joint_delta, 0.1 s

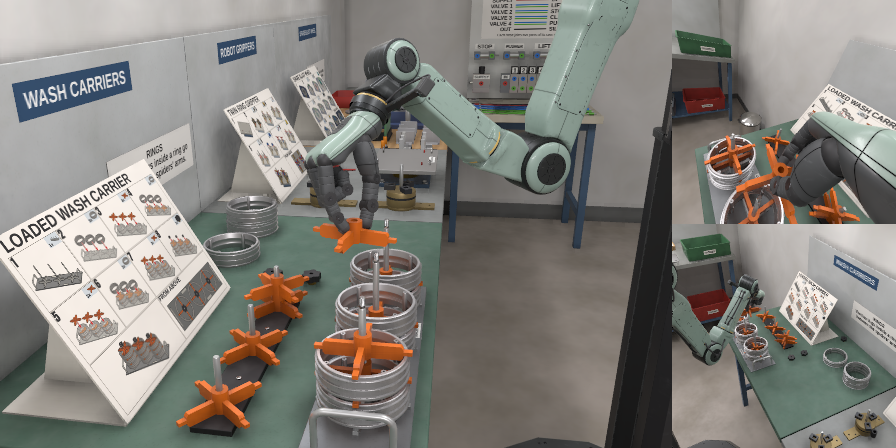R joints -28 12 117 20 -93 6, 489 341 233, -19 27 -94, 81 59 1, 9, tips 20 35 149, 21 72 150, 8 54 75, -13 52 67. Torso joints 777. Base. Camera 369 1184 543, 16 -92 -35, -99 -16 -2

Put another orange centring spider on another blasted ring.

R508485518550472457491t501513497i502487496m500500500r500500500 B500500500
